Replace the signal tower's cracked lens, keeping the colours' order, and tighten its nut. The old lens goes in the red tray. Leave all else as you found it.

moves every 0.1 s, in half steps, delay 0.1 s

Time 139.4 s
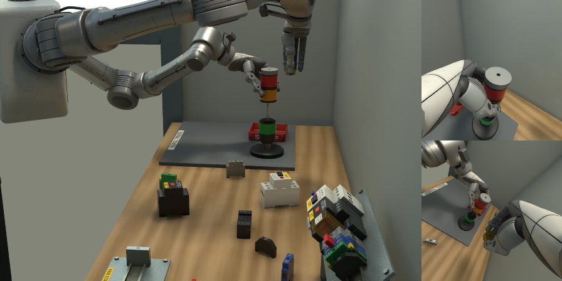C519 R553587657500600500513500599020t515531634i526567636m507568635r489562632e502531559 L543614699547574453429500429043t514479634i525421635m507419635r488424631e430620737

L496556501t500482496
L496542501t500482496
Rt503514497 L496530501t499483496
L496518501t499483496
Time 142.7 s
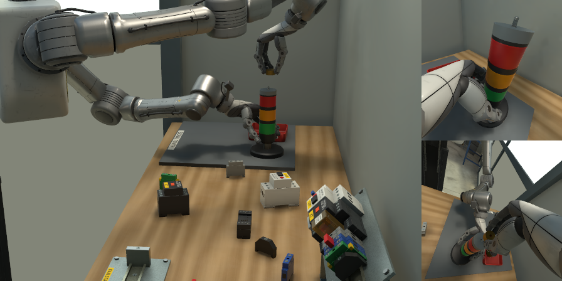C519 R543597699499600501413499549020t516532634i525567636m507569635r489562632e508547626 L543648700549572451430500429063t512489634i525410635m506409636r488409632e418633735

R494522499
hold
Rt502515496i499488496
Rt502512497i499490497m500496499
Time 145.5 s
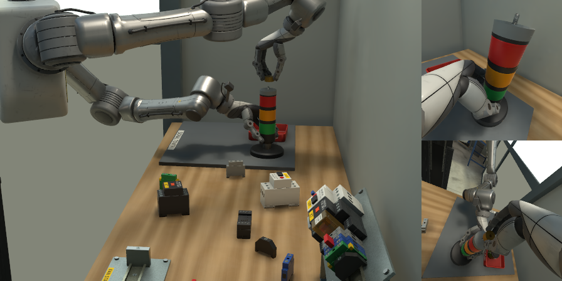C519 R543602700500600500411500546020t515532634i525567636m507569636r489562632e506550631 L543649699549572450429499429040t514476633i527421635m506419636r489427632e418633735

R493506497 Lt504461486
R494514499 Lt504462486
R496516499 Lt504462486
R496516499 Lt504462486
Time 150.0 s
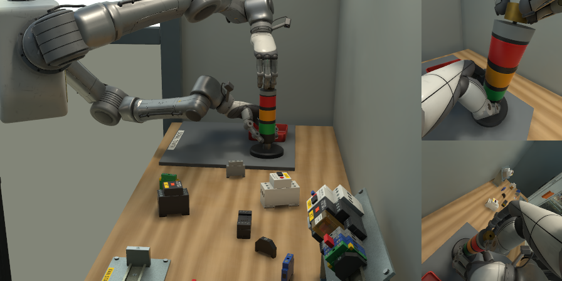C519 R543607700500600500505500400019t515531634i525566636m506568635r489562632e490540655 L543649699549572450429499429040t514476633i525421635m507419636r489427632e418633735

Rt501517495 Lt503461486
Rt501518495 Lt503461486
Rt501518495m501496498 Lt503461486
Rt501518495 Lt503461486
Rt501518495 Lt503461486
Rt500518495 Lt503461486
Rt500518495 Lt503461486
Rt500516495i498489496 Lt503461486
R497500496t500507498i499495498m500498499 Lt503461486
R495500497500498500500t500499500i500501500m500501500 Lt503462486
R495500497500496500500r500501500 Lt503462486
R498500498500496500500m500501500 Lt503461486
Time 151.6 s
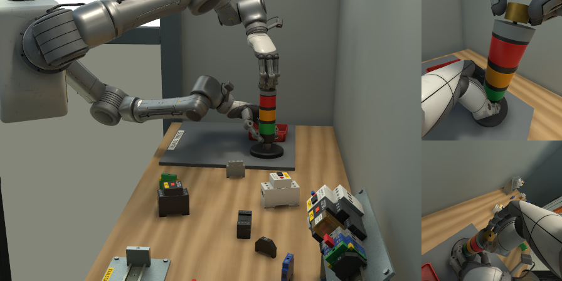C519 R542608700500600500532500405026t515528634i526570636m507571635r489565632e493535650 L543649700549572450429499429040t514476633i525421635m506419636r489427632e418633735

R500498498500398500500t500497500i500506499m499504500r500511500 Lt503462486
R500498498500396500500i500502500e527456417 Lt503462486
R500500498502396500500t500501500i500499500 Lt503462486
R500498498502396502500e528478405 Lt503462486
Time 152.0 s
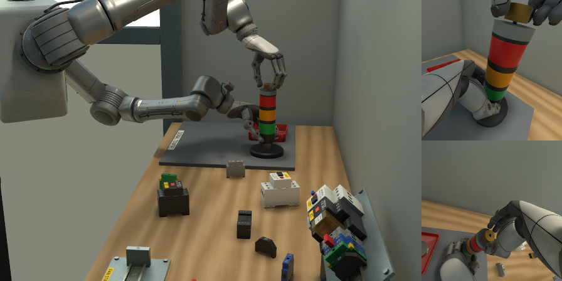C519 R542608700500600499589499455036t514524634i525577635m506576635r489577632e498522634 L543649700549572450429499429040t514476633i525421635m506419636r489427632e418633735

R500498498502398502500 Lt503462487
R500498498502396500500e526504403 Lt503462487
R500500498502396500500 Lt503462486
R502500498502396502500e517514421 Lt503462486
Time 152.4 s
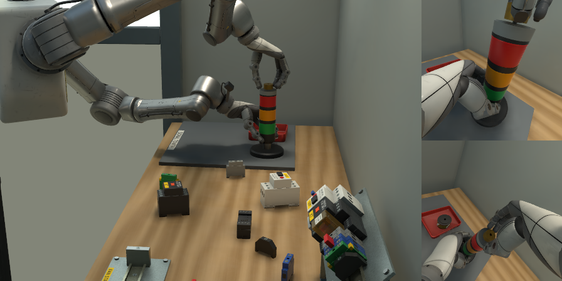C519 R542608700500600499595500532035t514525634i525576635m506576635r489577632e504519613 L543649700549572450429499429040t514476633i525421635m506419636r489427632e418633735

R504498497502408502500 Lt502462487
R504498497502426502500e499494476 Lt502462487
R502498500502436502500e489478506 Lt502462486
R504496501502440500500e494488509 Lt502462487
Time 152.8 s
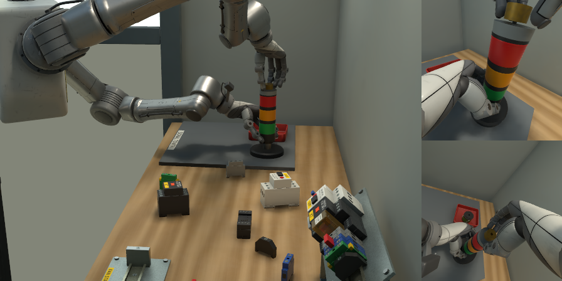C519 R542608699499600499555501583035t514525634i525576635m506576635r489577632e506519601 L543649700549572450429499429040t514476633i525421635m506419636r489427632e418633735

R504496501502444498500e516536489 Lt502462487
R500498502502446500500e533582469 Lt502462487
R500502498500446500500e537610470 Lt502462487
R500500498498434498500e532628488 Lt502462487
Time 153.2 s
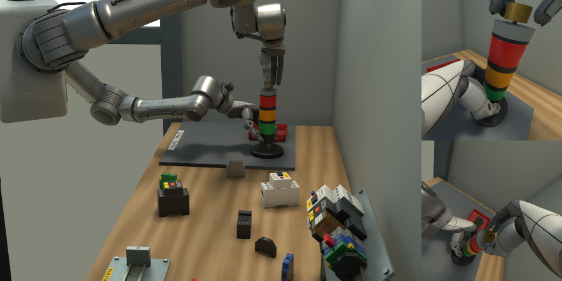C519 R542608700500600500516500599035t514525634i525576635m506576635r489577632e508525598 L543649700549572450429499429040t514476633i525421635m506419636r489427632e418633735

R499500496498418500500e522622520 Lt502462487
R498502498498406502500 Lt502462487
R498500500500400500500 Lt502462487
R496500501500402500500 Lt502462487
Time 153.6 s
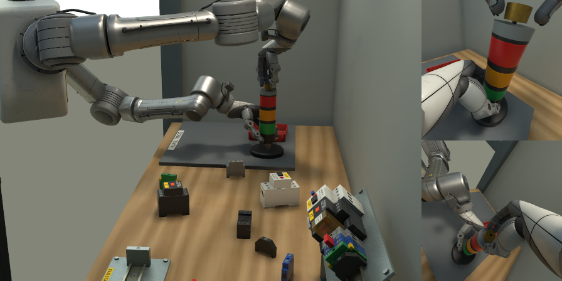C519 R543608699500600500454500589035t514525634i525576635m506576635r489577632e513548601 L543649700549572451429499429040t514476633i525421635m506419636r489427632e418633735

R496500501498416500500 Lt502462487
R496502501496440499500 Lt502462487
R494500499496472499500 Lt502462487
R496498499 Lt502462487
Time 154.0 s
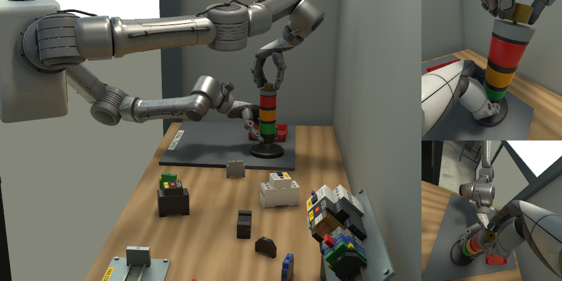C519 R542608700499600501415499552035t514525634i525576635m506576635r489577632e509554624 L543649700549572450429499429040t514476633i525421635m506419636r489427632e418633735

Lt502462487
R498500498498500498500 Lt502462487
R498498498t501503500i500497500m500497500r500496500 Lt502462487
Rt501505500i500496500m500495500r500494500 Lt502462487
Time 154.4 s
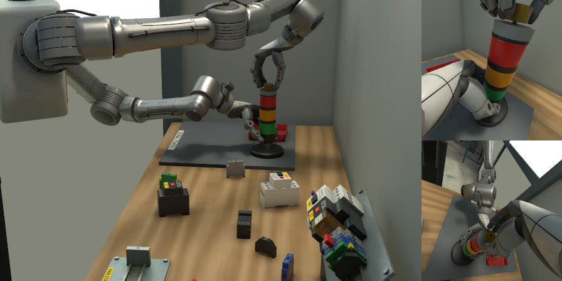C519 R542608700500600500414500551035t514525634i525576635m506576635r489577632e508554626 L543649700549572450429499429040t514476633i525421635m506419636r489427632e418633735

R500498498500502500500t501505500i500496500r500494500 Lt502462487
R500498498500504500500t501504500i500496500m500495500r500494500 Lt502462487
Rt501504500i500496500m500495500r500494500 Lt502462487
R498498498500502500500i500496500m500495500r500494500 Lt502462487
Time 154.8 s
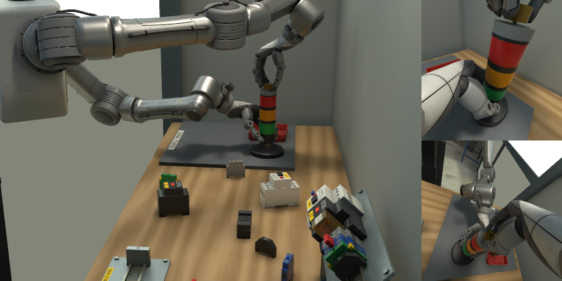C519 R543607700500600500415500552024t515530634i525571635m506571635r489570632e508554626 L543649700549572450429499429040t514476633i525421635m506419636r489427632e418633735

R498498498500516500500t500499500i500495500m500501500r500494500e506494487 Lt502462487
R498498498500542498500t500506498i499498499m500498499r500499500 Lt502462487
R500498498500566500500t501513496i499495498m500496498 Lt502462487
R499498496502588500500t502519495i499492497m500494498e520480392 Lt502462487
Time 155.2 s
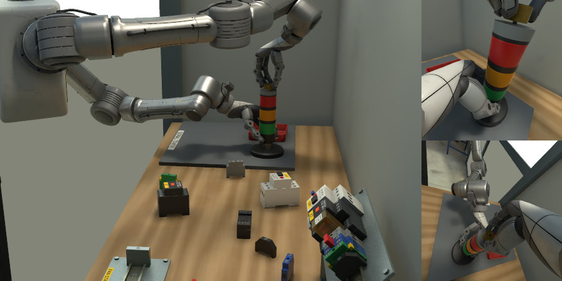C519 R543607700501600499428501570022t515532634i525569635m506570635r489564632e510552619 L543649700549572450429499429040t514476633i525421635m506419636r489427632e418633735

R498498498502598500500t501516495i499491497 Lt501462487
R498498498502596500500t501515496i498490497 Lt501462487
R498498500504590499500t501514496e492434447 Lt501462487
R498498500504582499500t501514496 Lt501462487
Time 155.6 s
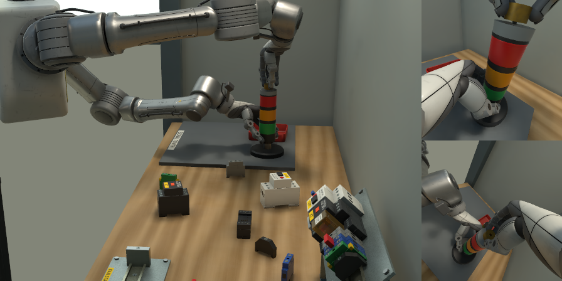C519 R543608699500600498491502600020t516534634i525570635m506570635r489565632e513545598 L543649700549572450429499429040t514476633i525421635m506419636r489427632e418633735

R498498500502576500500t501515495 Lt501462487
R498498500502574500500t501515495e495478497 Lt501462487m501517495
R498498500502578500500t501515495 Lt501462487
R500498498502586500500t501515496 Lt501462487
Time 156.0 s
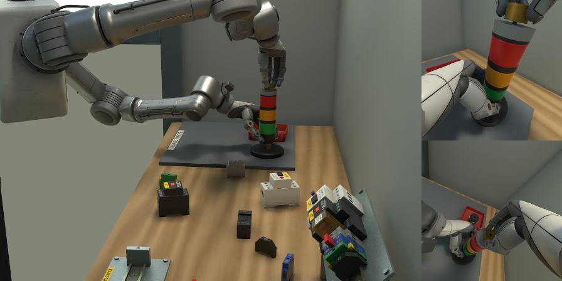C519 R543608699500600499548501588020t516534634i525570635m506569635r489565632e510533594 L543649700549572450429499429040t514476633i525421635m507419636r489427632e418633735

R498498500500594500500t501515496 Lt501462487
R498500500500600500500t501515496e498502564 Lt501462487
R500500500500602500500t501515496 Lt501462487
R500498500500602498500t501515495e488498594 Lt501462487
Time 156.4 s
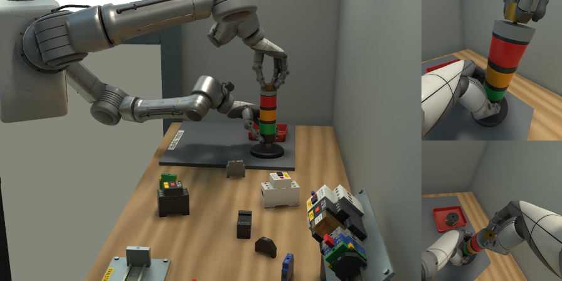C519 R543608700499600500594501534020t516533634i525569635m506569635r489565632e510534601 L543649699549572450429499429040t514476633i525421635m507419636r489427632e418633735

R500498500498602498500t501516495 Lt501462487
R500500500498602500500t501516495e477510604 Lt501462487
R500498498498602500500t501516495i499492497 Lt501462487
R500498498498604500500t501517495i499492498 Lt501462487
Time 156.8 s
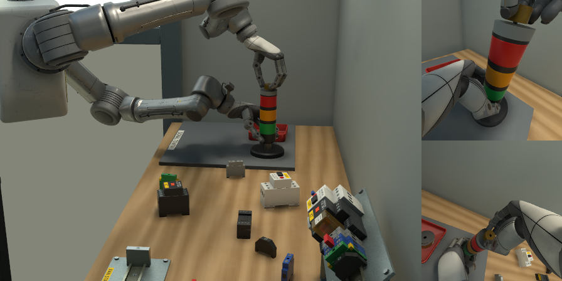C519 R543608700500600501591501458020t516532634i525568635m506568635r489565632e507534621 L543649699549572450429499429040t514476633i525421635m507419636r489427632e418633735

R500500498498604500500t501517495e459524606 Lt501462487
R497500496498600500500t501517495e444502611 Lt501462487
R497500496498588500500t501517495e439504605 Lt501462487
R498498498500572500500t501517495e448524588 Lt501462487m500516495
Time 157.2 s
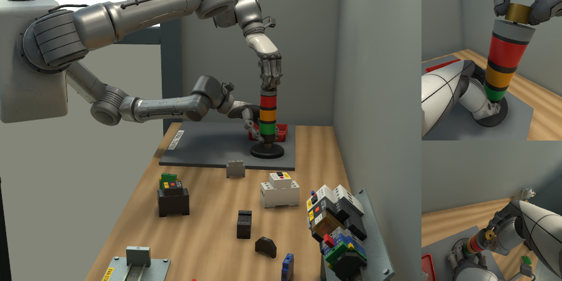C519 R543608700500600500544500410020t516532634i525568635m506568635r489565632e498537642 L543649699549572450429499429040t514476633i525421635m507419636r489427632e418633735

R498498498500542500500t501517495 Lt501462487
Rt501517495 Lt501462487
Rt500514496i499493497m500496498 Lt501462487
Rt500511497i499495498m500497499 Lt501462487
